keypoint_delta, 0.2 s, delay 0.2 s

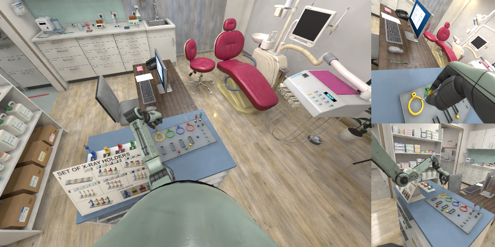R -210 709 570, 1 100 2, 49 -2 87, 1, tips 20 41 149, 21 69 150, 8 53 78, -13 51 69. Base. Camera 871, 0 77 64, 100 0 0

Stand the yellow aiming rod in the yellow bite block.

R395496463504501503492501498t501506499i501493498r500499500 B500500500
